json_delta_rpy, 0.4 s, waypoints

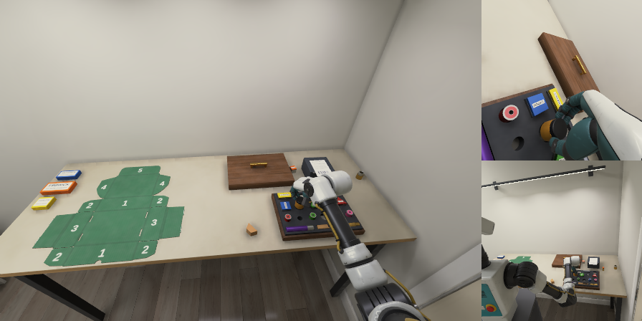R 514 -387 78, 6 -16 -99, 94 35 0, 28, tips 16 25 124, 24 69 125, 6 68 125, -10 43 56, -22 42 50. Base. Camera 75 -26 706, 75 -19 -63, -25 -97 0

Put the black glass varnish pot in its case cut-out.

{"arm": {"position": {"x": -0.4, "y": -1.2, "z": -5.1}, "grip": 0.14, "thumb": {"thumb_x": 1.2, "thumb_y": 13.2, "thumb_z": -3.1}, "index": {"index_x": -1.5, "index_y": -5.5, "index_z": -0.6}, "middle": {"middle_x": -0.2, "middle_y": -7.4, "middle_z": -2.6}, "ring": {"ring_x": -0.1, "ring_y": 0.2, "ring_z": 0.0}, "little": {"little_x": 0.4, "little_y": 0.0, "little_z": -0.1}}, "base": {"forward": 0.1, "left": -0.1, "turn_left": 0.0}}
